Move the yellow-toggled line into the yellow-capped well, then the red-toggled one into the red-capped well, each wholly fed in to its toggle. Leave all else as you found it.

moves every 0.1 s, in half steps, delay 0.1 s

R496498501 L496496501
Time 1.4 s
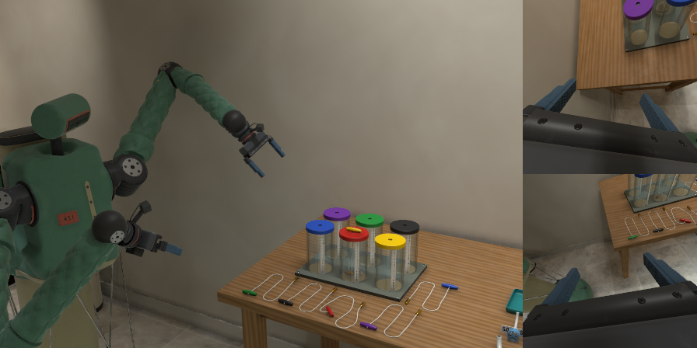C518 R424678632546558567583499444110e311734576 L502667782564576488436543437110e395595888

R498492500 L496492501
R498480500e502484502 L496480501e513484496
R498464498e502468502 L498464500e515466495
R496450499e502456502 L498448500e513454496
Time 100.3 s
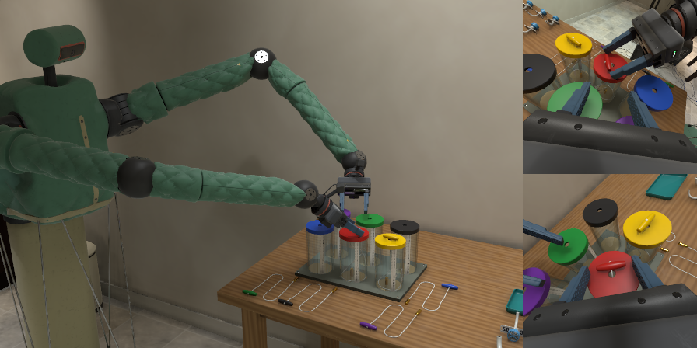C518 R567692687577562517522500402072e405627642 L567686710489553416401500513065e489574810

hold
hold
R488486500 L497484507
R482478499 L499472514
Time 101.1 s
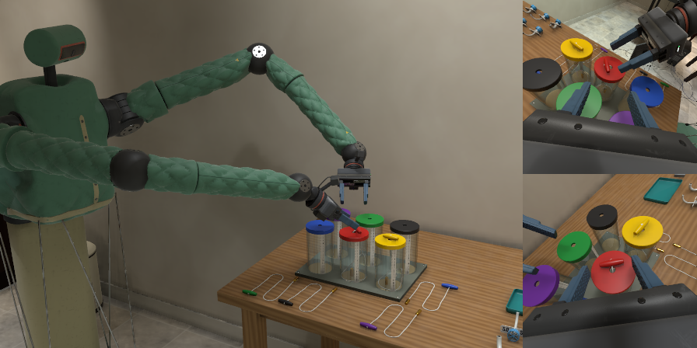C518 R560682686577561517521500402072e401616631 L567677716489553416401500513065e486568815

R443414488 L498456525
R443418490 L499470518
R450428491 L498482511
R458438491e489470482
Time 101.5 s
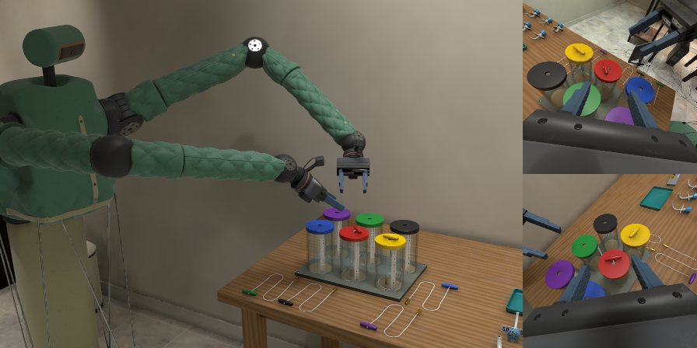C518 R549666683577561517521500402072e394603619 L567671720489553416401500513065e484564818

R471458495
R479472498
R486484499
hold
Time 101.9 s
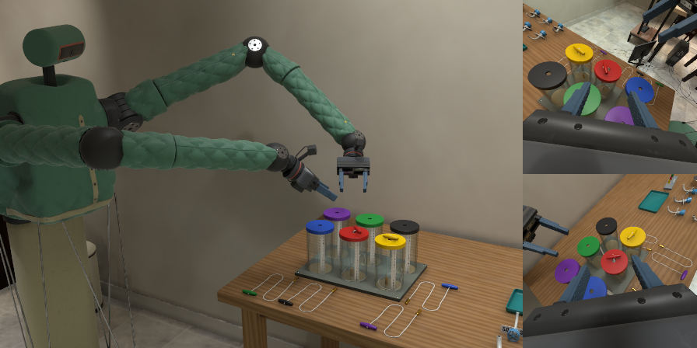C518 R545659682577561517522500402072e391598616 L567671720489553416401500513065e484564818

L496494501
R496498501
hold
hold
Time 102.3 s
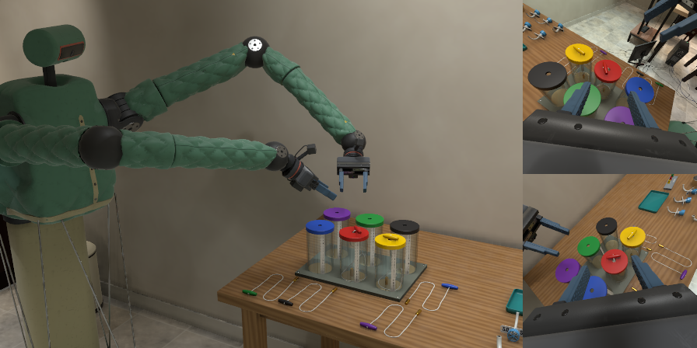C518 R545659682577561517522500402072e391598616 L567671720489553416401500513065e484564818

hold
R494498501
hold
hold
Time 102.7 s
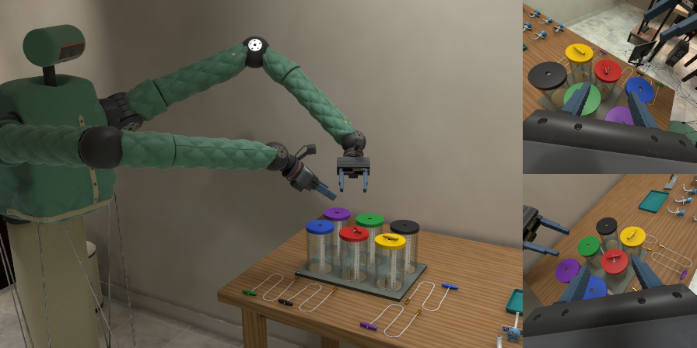C518 R545660682577561517522500402072e391598615 L567671720489553416401500513065e484564818

hold
hold
hold
hold
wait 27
done
